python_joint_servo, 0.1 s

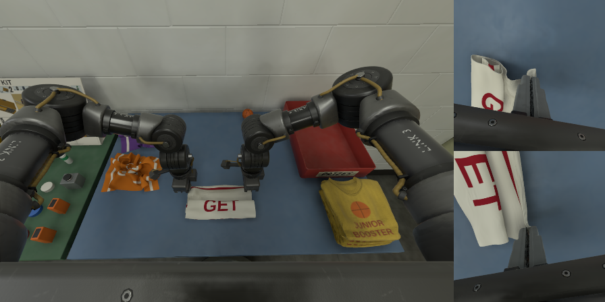R joints 84 8 -118 103 -63 -13 91, 425 -78 862, 2 0 -100, 100 5 2, 3. L joints 79 20 -110 109 -70 -19 86, 421 146 863, 2 0 -100, 100 -3 2, 2. Torso joints 824. Base. Head 0 54. Camera 123 0 1510, 58 0 -81, 0 -100 0
right.servo_j([1.462, 0.141, -2.053, 1.804, -1.103, -0.232, 1.592])
right.gripper.move(0.003)
left.servo_j([1.380, 0.356, -1.928, 1.907, -1.225, -0.325, 1.502])
left.gripper.move(0.002)
torso.move(0.824)
base.move(0.000, 0.000, 0.000)
head.move(-0.001, 0.949)

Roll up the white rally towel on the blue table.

right.servo_j([1.541, 0.140, -2.013, 1.833, -1.147, -0.174, 1.628])
right.gripper.move(0.005)
left.servo_j([1.494, 0.365, -1.952, 1.964, -1.218, -0.256, 1.556])
head.move(-0.002, 0.949)
